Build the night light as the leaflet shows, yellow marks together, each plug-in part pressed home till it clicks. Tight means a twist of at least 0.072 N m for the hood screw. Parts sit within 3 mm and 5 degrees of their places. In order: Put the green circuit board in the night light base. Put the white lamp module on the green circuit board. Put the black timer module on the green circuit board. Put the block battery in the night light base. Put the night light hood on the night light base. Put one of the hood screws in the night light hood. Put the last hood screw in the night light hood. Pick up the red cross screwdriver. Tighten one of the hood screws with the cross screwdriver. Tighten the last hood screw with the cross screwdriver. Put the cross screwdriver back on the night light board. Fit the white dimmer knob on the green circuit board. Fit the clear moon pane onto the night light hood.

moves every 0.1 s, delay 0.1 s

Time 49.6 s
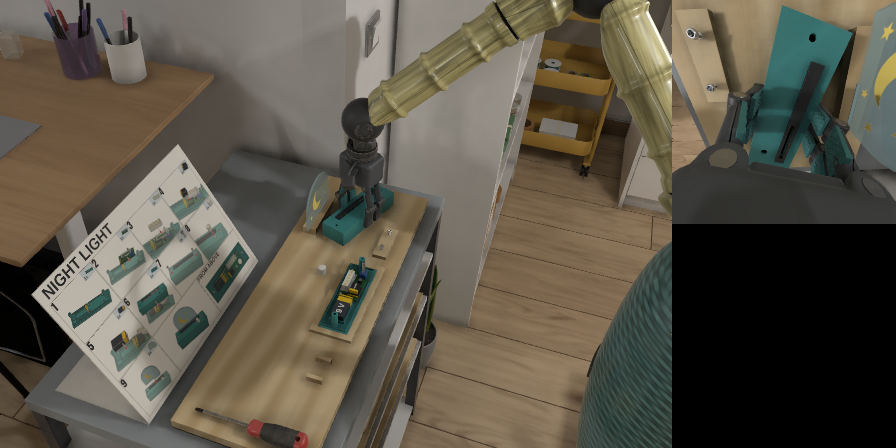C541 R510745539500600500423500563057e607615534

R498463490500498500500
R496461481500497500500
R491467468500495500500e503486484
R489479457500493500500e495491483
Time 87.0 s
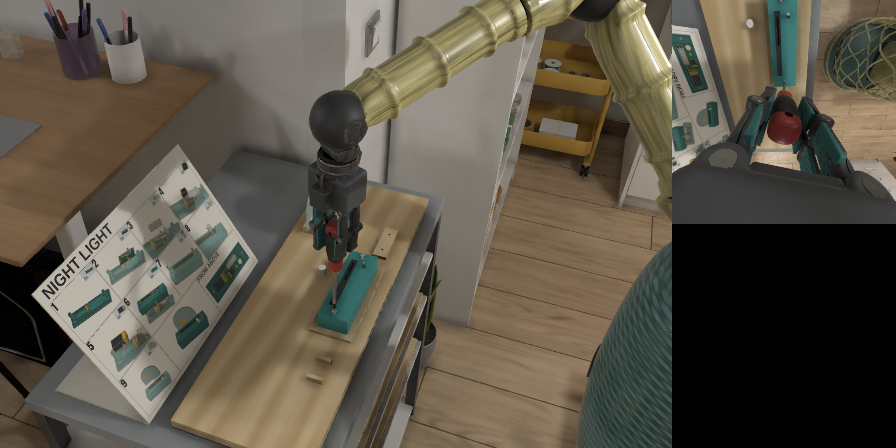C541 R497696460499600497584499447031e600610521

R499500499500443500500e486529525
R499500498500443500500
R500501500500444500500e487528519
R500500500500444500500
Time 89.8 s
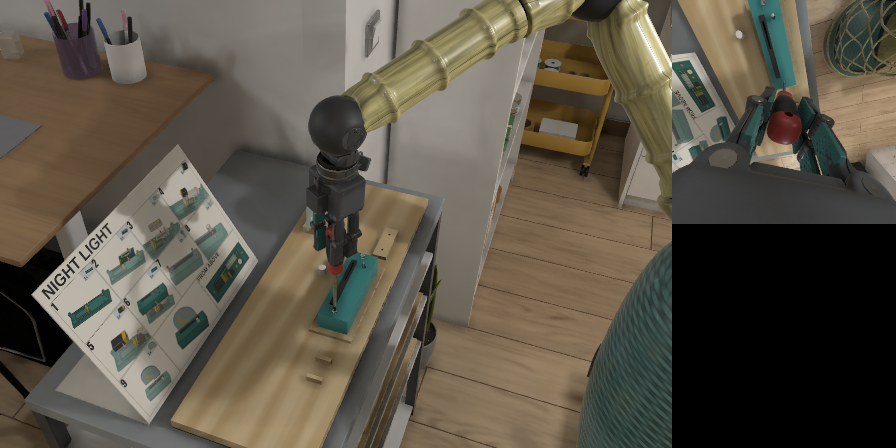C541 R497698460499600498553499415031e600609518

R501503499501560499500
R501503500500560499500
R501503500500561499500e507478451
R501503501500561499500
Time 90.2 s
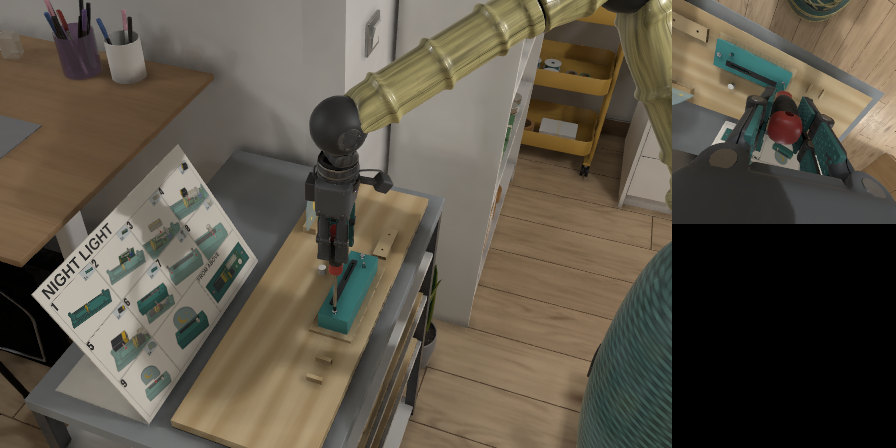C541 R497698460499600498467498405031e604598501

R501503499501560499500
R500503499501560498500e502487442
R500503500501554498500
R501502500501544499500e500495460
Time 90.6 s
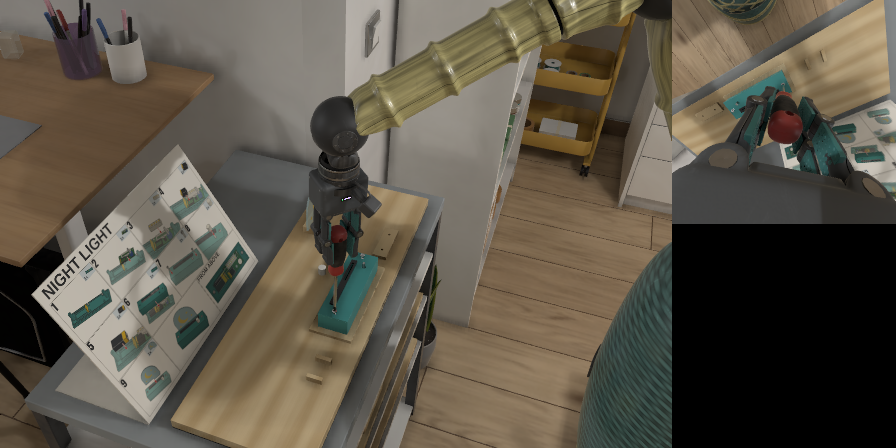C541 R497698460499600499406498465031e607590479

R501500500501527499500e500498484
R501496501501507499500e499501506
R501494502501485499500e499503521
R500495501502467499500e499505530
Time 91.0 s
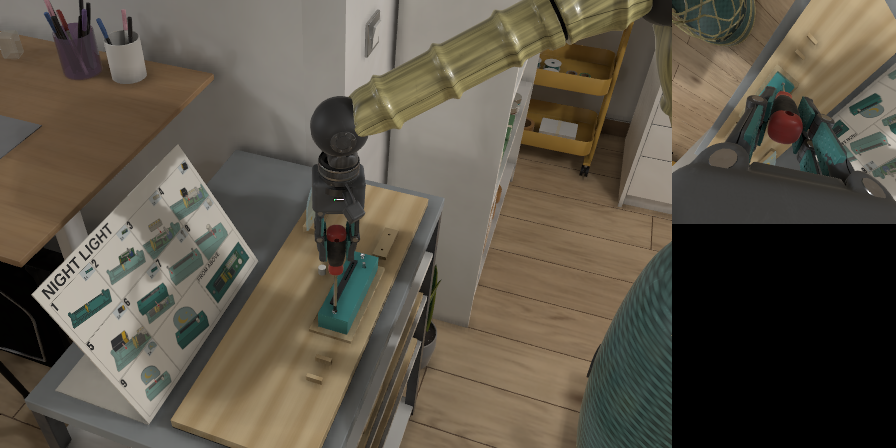C541 R497697460499600500400499492031e608589472

R501498499502455500500e497508540
R500499500501446500500
R500500501500442500500
R500500501500442500500e492521552
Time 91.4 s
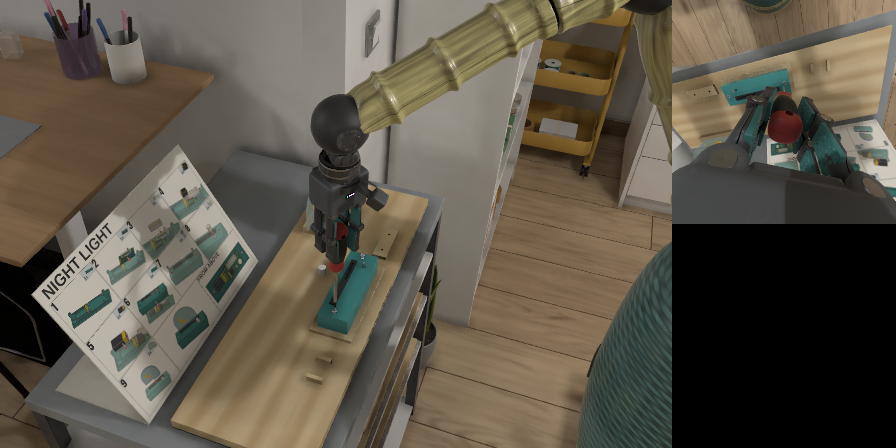C541 R498696460499600501430500428031e607592488

R500500500500445500500
R499500500500451500500
R500500500500455500500e493516526
R499500500500451500500
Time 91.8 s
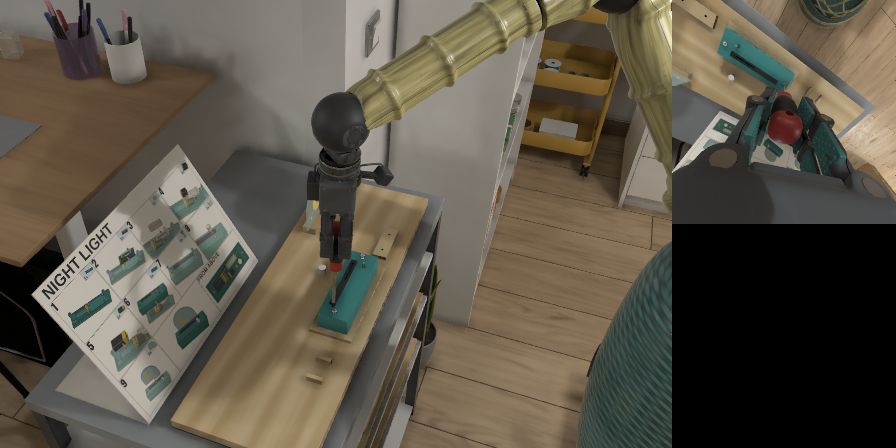C541 R497696460498600500502500400031e604601508

R500500499501444500500
R500501499501441500500e487528534
R500501500500441500500
R498500499500442499500e486530529
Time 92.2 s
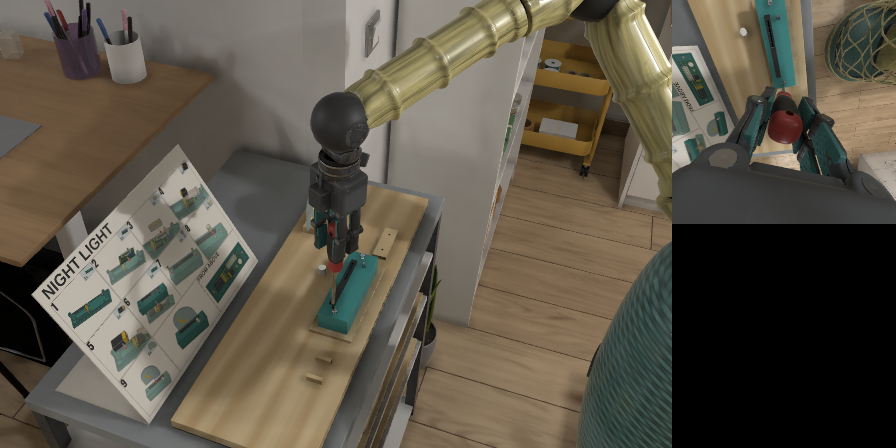C541 R497696460499600499576500435031e600610521

R500500498501443500500
R500501498501444500500e488528521
R500500500500444500500
R500500501500444500500e487528518
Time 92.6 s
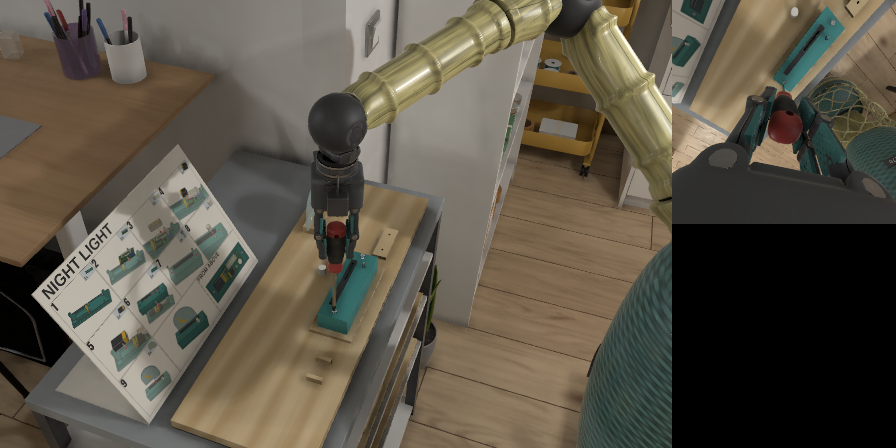C541 R497696460500600499599500514031e594623532

R500500498501443500500
R501500498501444500500e488526513
R501500500500445500500
R499501501500448499500e490524510
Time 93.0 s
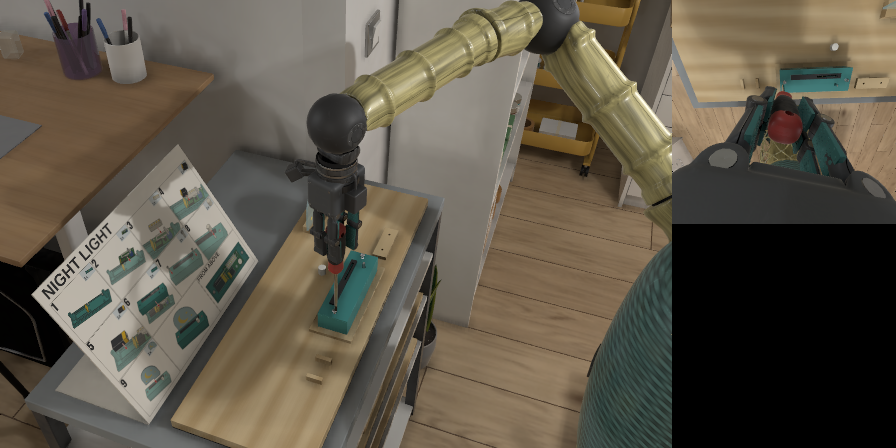C541 R498696459501600499555500584031e589634538

R501500499501452500500
R500500497501463500500e492515505
R501499499500481500500
hold
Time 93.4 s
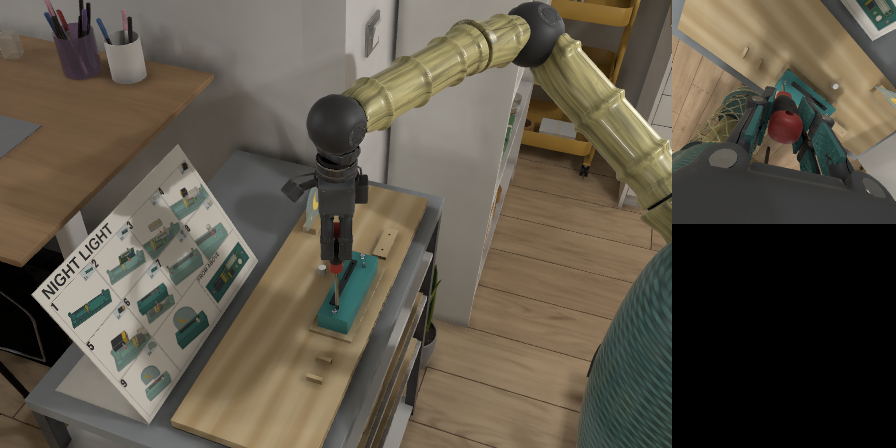C541 R498696459501600500496500600031e585642542

hold
hold
hold
hold
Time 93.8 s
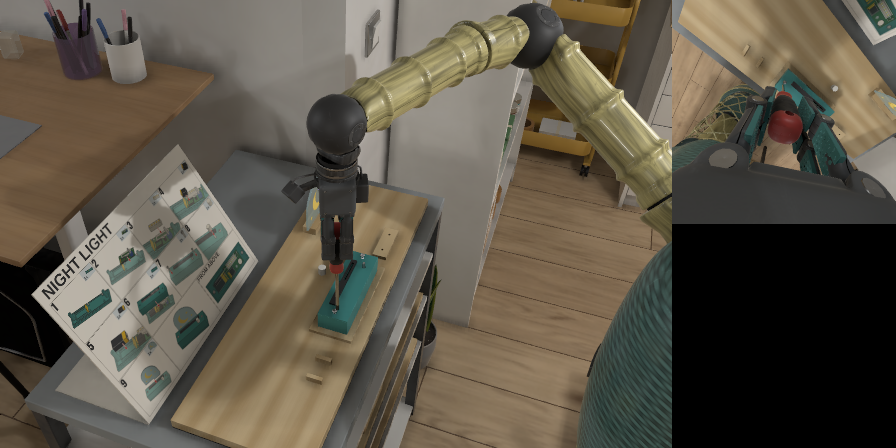C541 R498697460501600500494500600031e585643543

R500501499501500502500
R499502499501500503500
R499504499501500502500
R500506501500503501500
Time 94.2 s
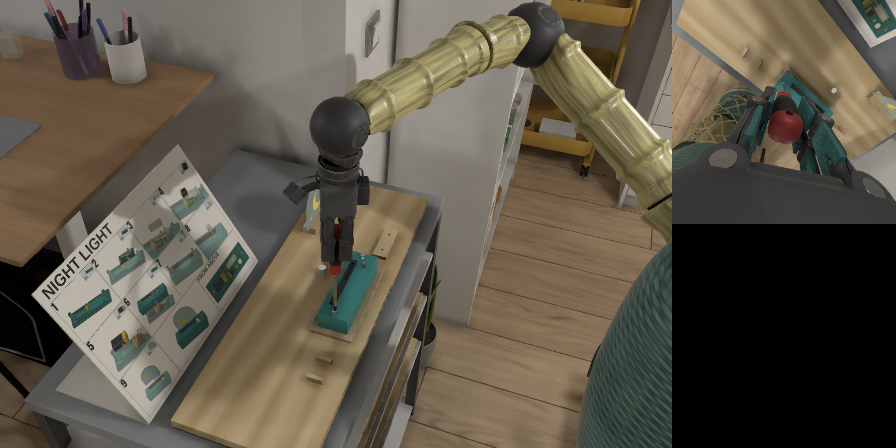C541 R497697459498600501494499600031e586643543

R501505500499519500500
R500503499499538499500e503489494
R498503499499549498500
R499503500498553499500e506481489
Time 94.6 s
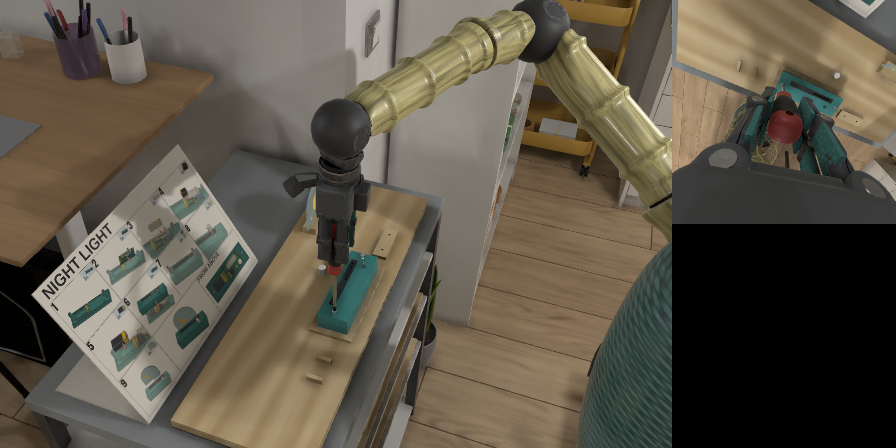C541 R497698460499600501532499595031e587640541

R500503499499555500500
R499503500499556500500e509477487
R499503500499557500500
R499503501499557500500e510476484
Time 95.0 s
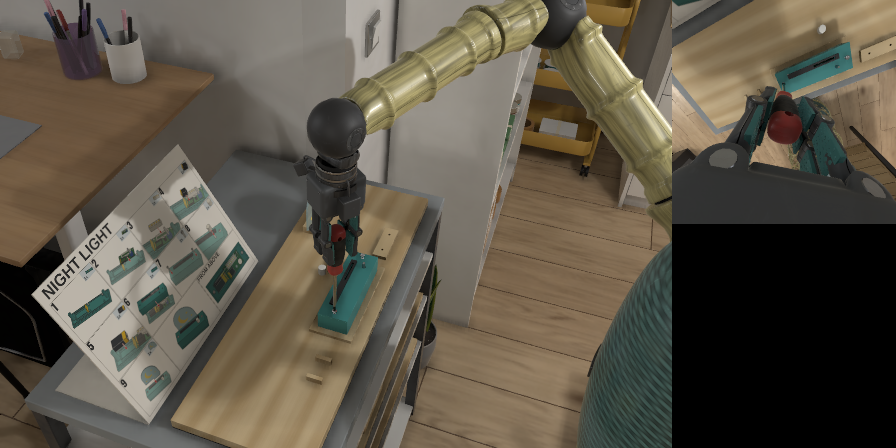C541 R497698460501600500591499541031e590630536

R501503500500557501500
R499503501500557500500e510474479
R500503501500558500500e509475477
R500503499501559500500
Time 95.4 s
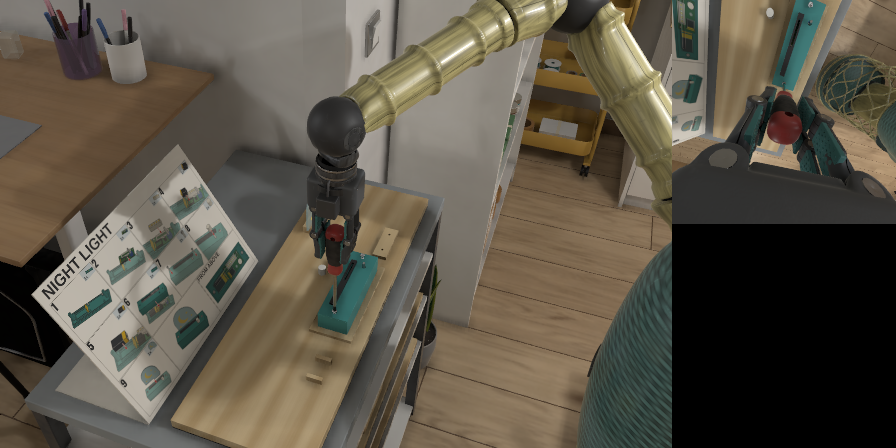C541 R497698460500600499591499459031e595619528

R501503500501559500500e510471468
R501503499501560500500
R500503501500560499500e509473463
R500503501500560499500
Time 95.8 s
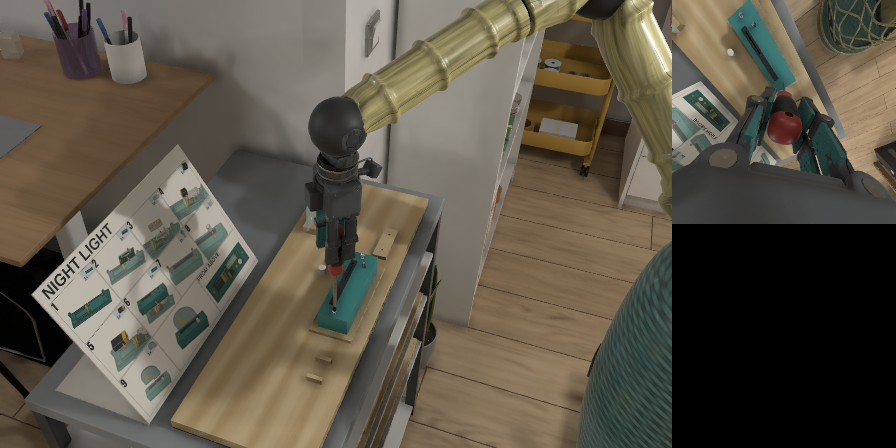C541 R497698460499600499525499403031e600607516

R501503500500560499500e509476456
R501503499501559499500
R501503499501559499500e506479449
R501503499501560499500
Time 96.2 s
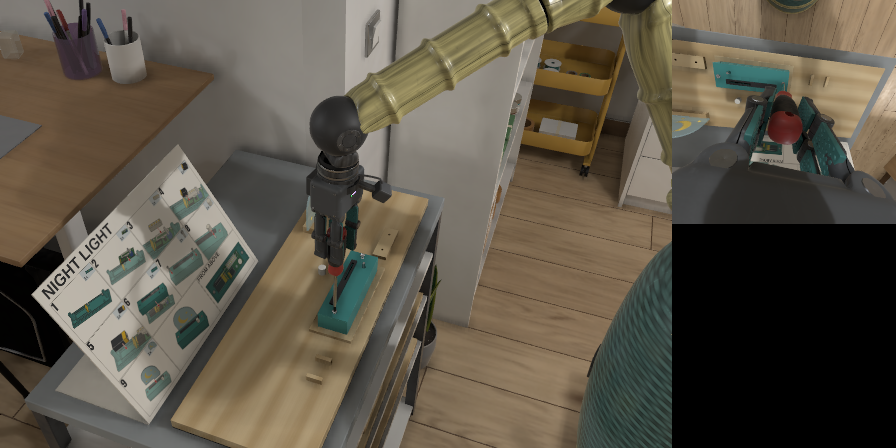C541 R497698460499600499441498420031e605597498

R501503500500557499500
R501503500500552499500e502490450
R500500500501536499500
R500497501501513499500
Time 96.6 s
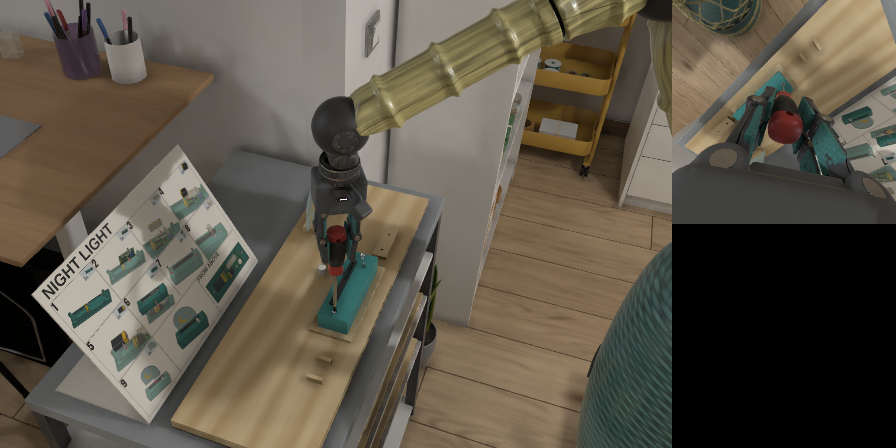C541 R497698460498600499401498486031e607590477

R501494500501489499500
R500494500500469499500e498506533
R499497500499455499500e495511549
R498500501499447499500
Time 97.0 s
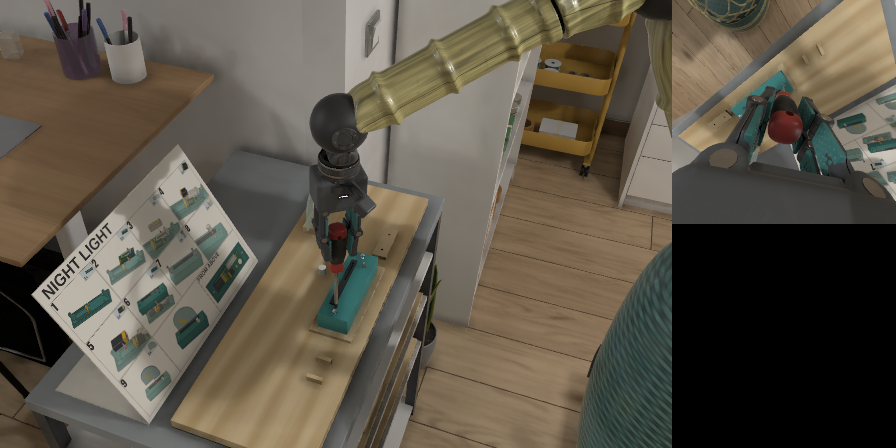C541 R497696460499600499408499462031e607590479

R501501500500442500500
R500500500500441500500e491521549
R500499501500441500500
R498501501500441499500e488526543
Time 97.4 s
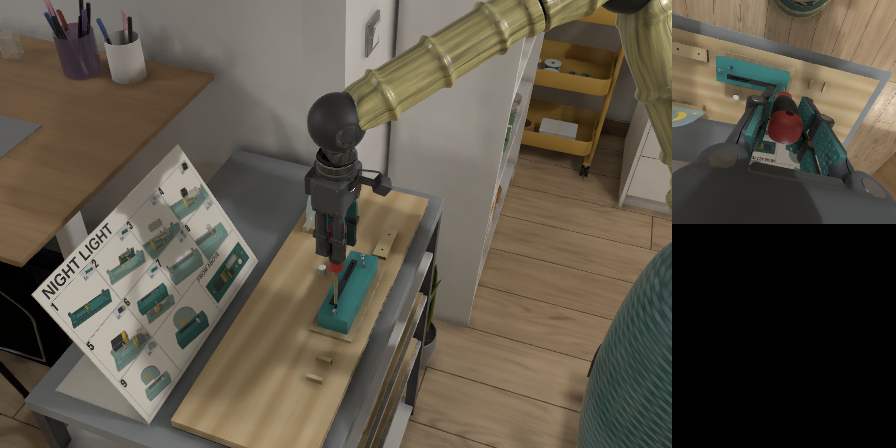C541 R497696460501600499469499405031e604598500

R498501500500441499500
R500500498501441500500e488527534
R500500499500441500500
R501500500500441500500e488527529
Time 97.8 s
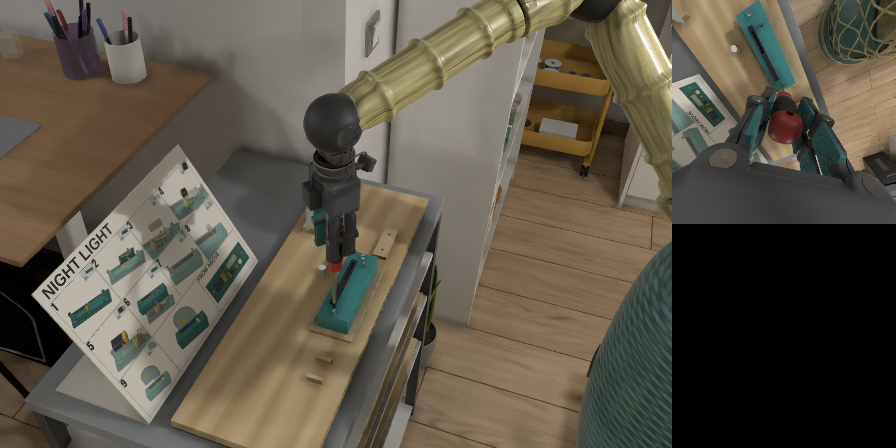C541 R497697460502600500555500416031e599609517

R500500500500442500500
R500501497501443500500e489526523
R501500497501443500500
R499500500500443499500e489527519
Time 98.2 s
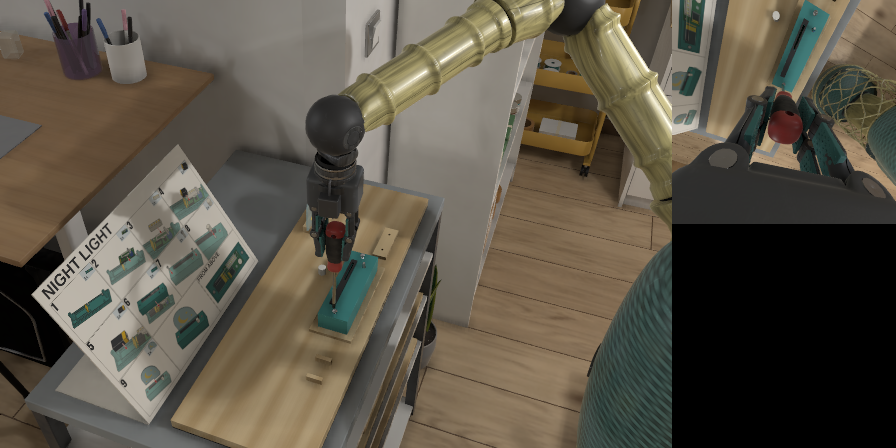C541 R497697460501600502599500488031e594620529

R499500500500444499500
R501501500500444500500e490526517
R501500497501444500500
R502500498501445500500e491525514
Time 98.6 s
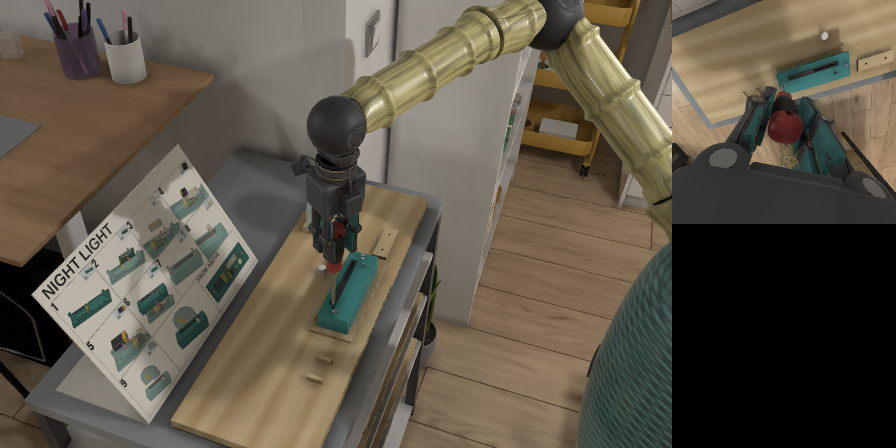C541 R497697460499600502574499567031e590631536

R502500500500446500500
R500501501500450499500e492523512
R499500501500457499500
R500500499500474500500
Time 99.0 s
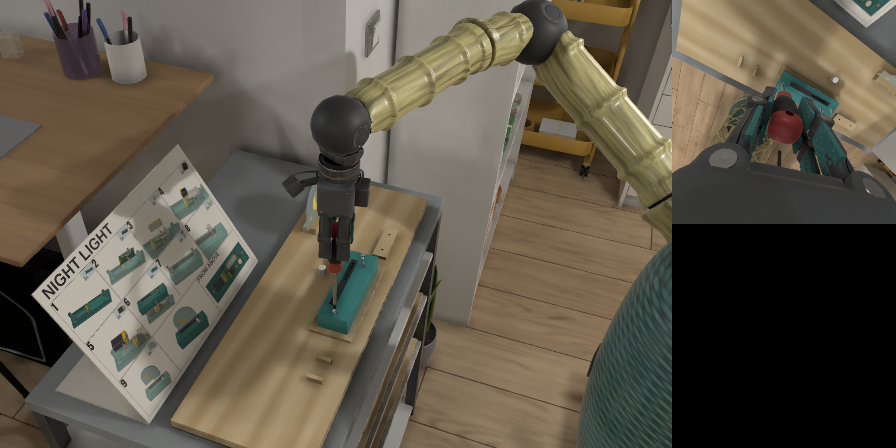C541 R497697460498600501506499600031e586641542

R500500499500491500500
hold
R500500499500500500500
hold
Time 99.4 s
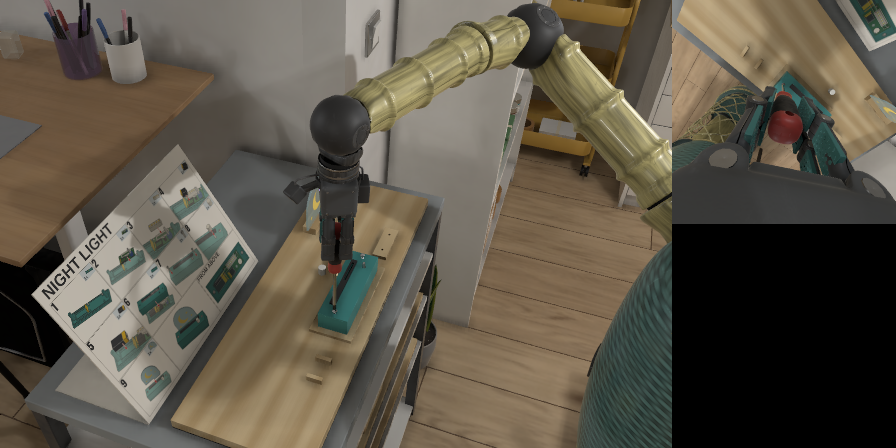C541 R497697460498600501491499600031e585644543

hold
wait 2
R500500500501500500500
R501502501
R501504500501500500500
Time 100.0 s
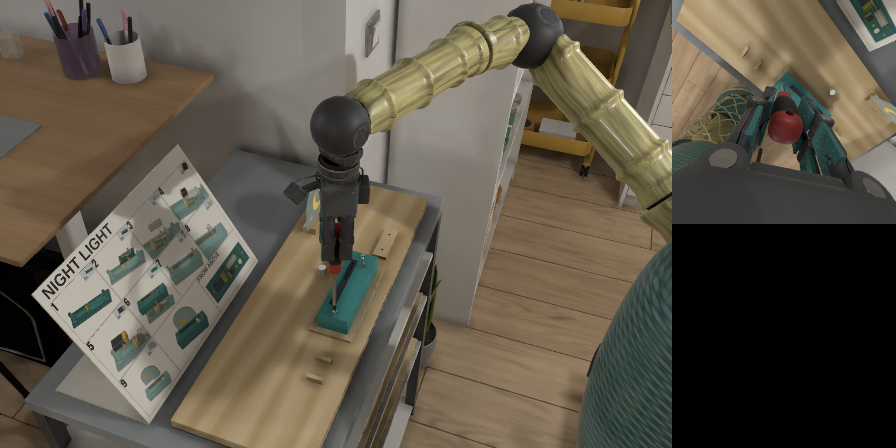C541 R497697460498600501491499600031e585644543

R500506500500503500500e499504501
R499504499500520499500e500498498
R500503500499539499500e503488494
R500503500499549499500
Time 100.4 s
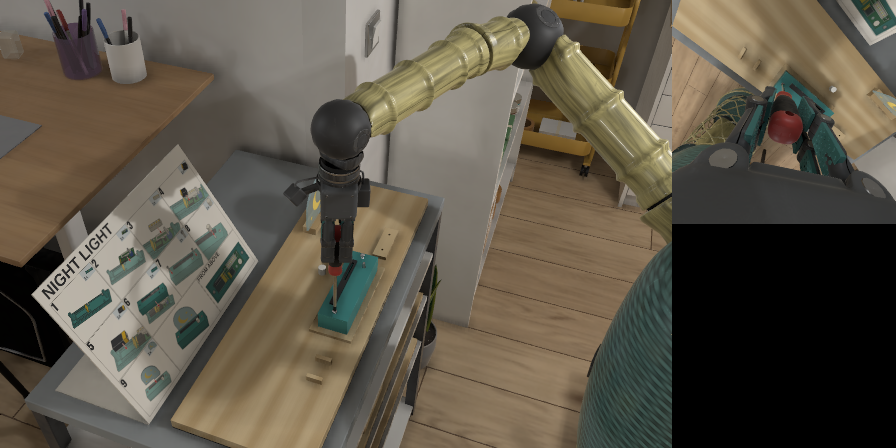C541 R497698460499600501503499600031e585643543

R500503500499553499500e507480489
R499503499500555499500
R500503499500556500500e508477486
R500503500500557500500
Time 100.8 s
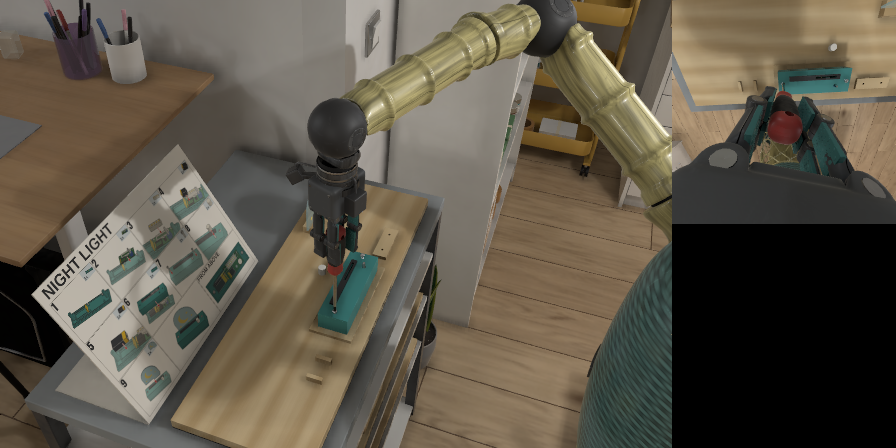C541 R497698460501600501572499570031e589634538

R499503500500557500500e509476485
R499503500500557500500
R500503501500557500500e510474480
R500503502500558500500
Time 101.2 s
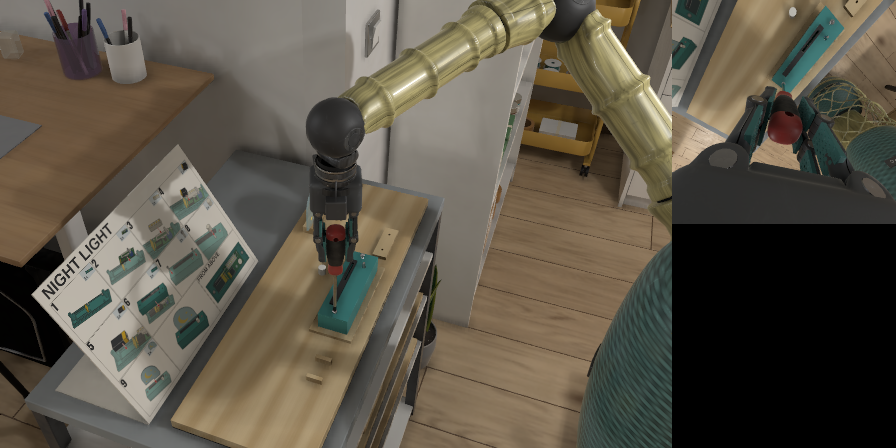C541 R497698460501600499600499492031e593624531

R501503502500559500500e511473475
R501503500501560500500
R500503500501560499500e510471466
R500503499501560499500
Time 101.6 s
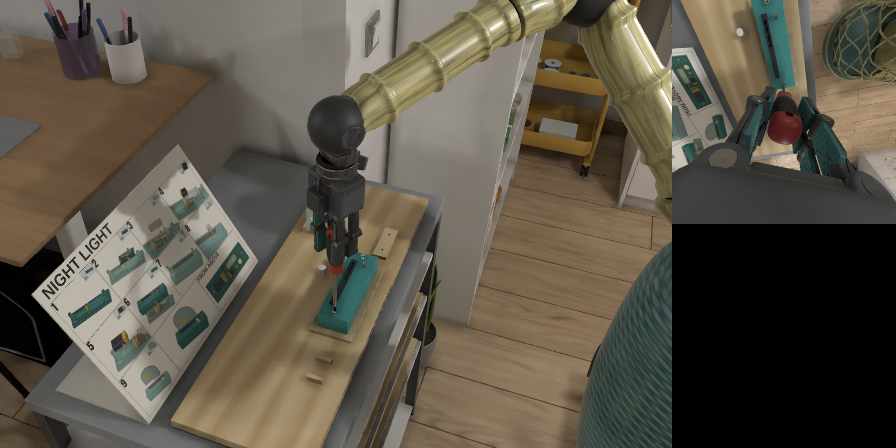C541 R497698460500600498558498418031e598612521

R500503500501560499500e510473461
R502503500501560500500
R502503499501559500500
R501503499501559499500e507477450
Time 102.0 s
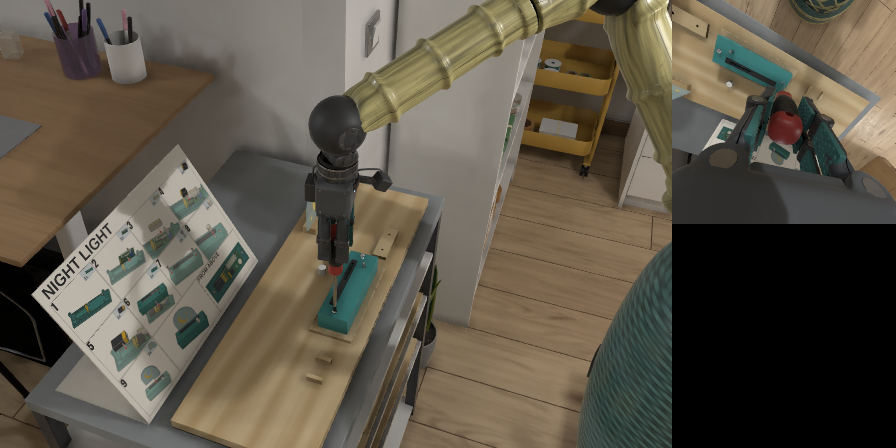C541 R497698460499600498472497404031e603600506

R500503499501560498500
R501503501500558499500
R501503500501553499500e503487448
R501501500501537499500
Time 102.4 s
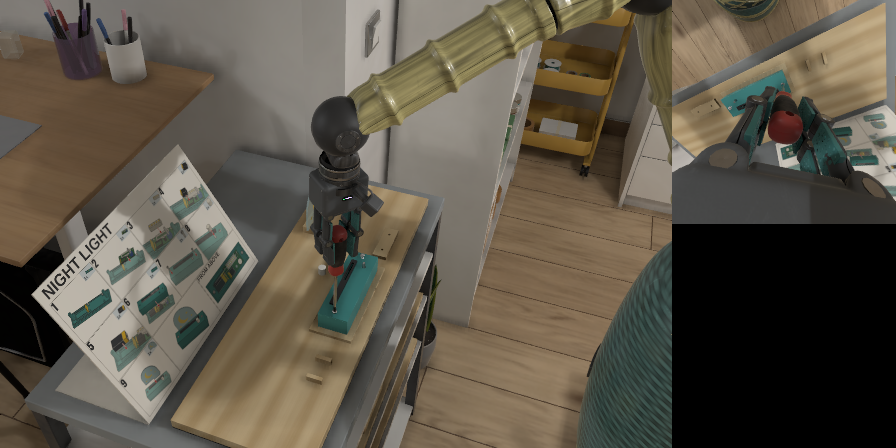C541 R498699460498600498408497460031e607591485

R499497499502513498500
R501494501501489499500
R502494501500469500500
R501497501499455500500e496512548
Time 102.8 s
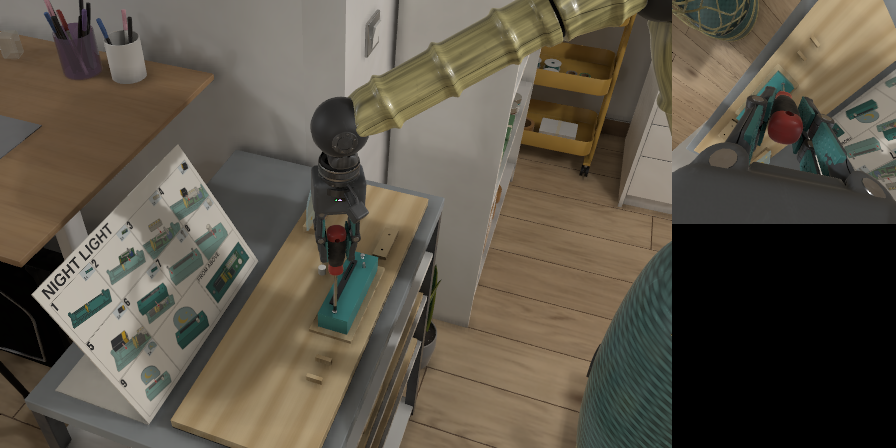C541 R498698460498600500401498483031e608590478

R498500501499447499500
R498501501500443499500
R499500500500441499500e489524548
R500499500500441500500
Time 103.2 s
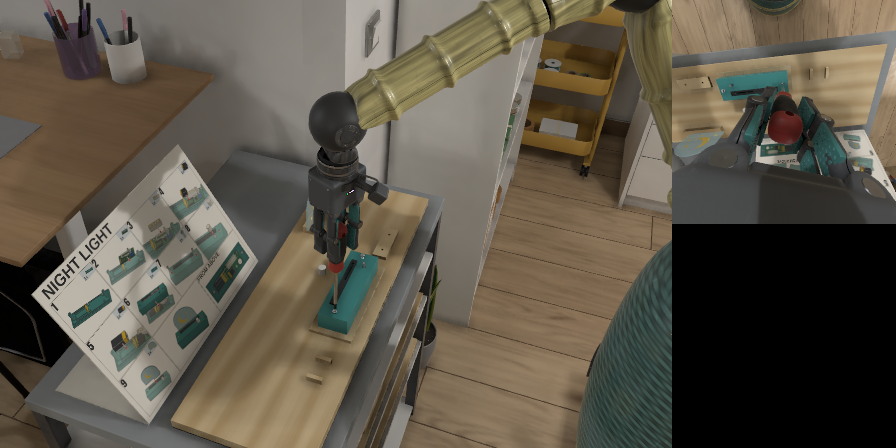C541 R497697460500600498440498420031e605596498

R500500501500441500500e488527541
R500501500500441500500
R499500497501441499500e486528533
R499500498501441499500
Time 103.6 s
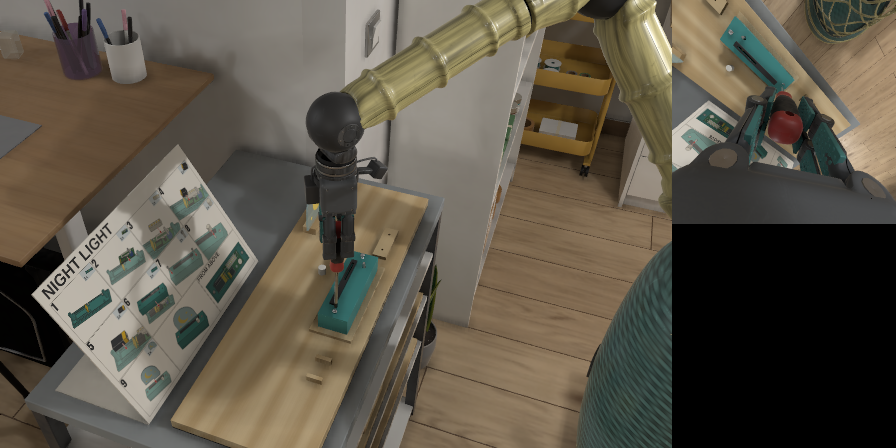C541 R498697461502600499525498403031e600607516

R500501500500441500500
R501501499500441500500e489527525
R501500498501442500500
R499500498501444499500e488526519
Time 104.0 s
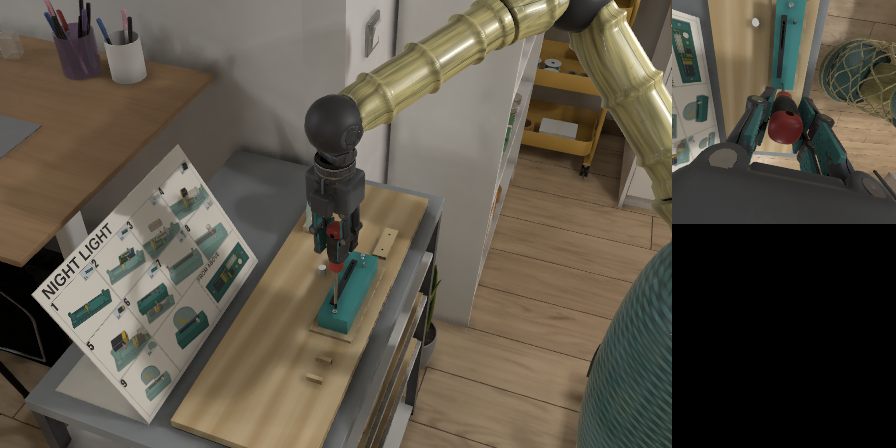C541 R498697460502600501591499459031e595619528

R499500500500444499500
R499501500500444499500e490526518
R501501500500444500500
R501500498501444500500e492524515
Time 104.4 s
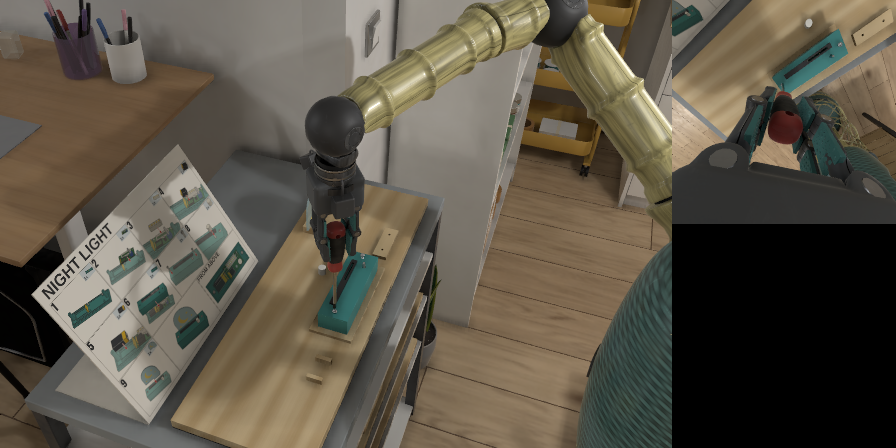C541 R497697460501600502591498541031e590630535

R502500499501444500500
R500501499501446499500e492523512
R500500500500450499500
R500500500500457499500e494519509
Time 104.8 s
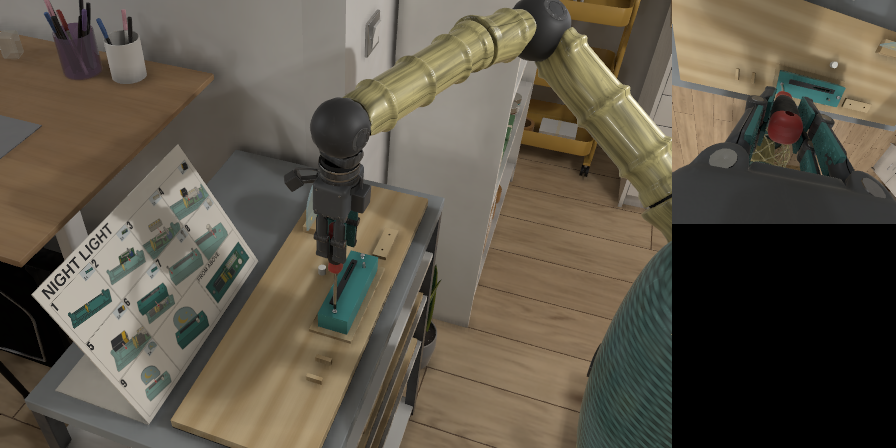C541 R498697460499600503531498595031e586640541

R501500500500474500500
hold
hold
R500500500500500500500
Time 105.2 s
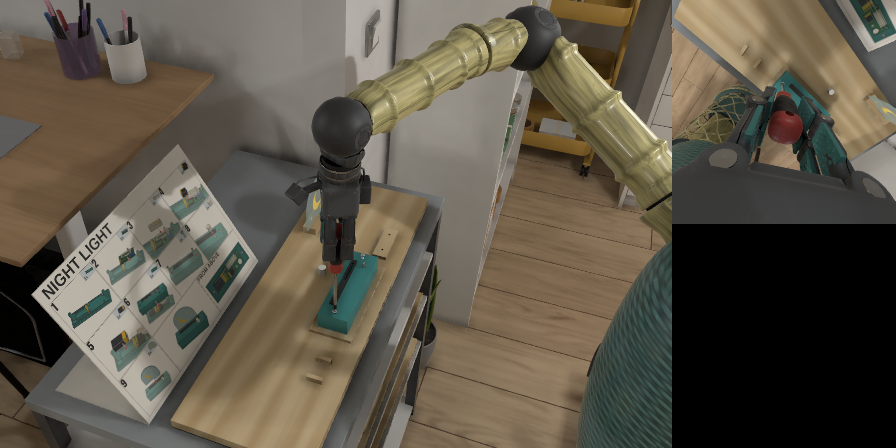C541 R498697460498600502490498599031e585645544

hold
R500499500
hold
hold
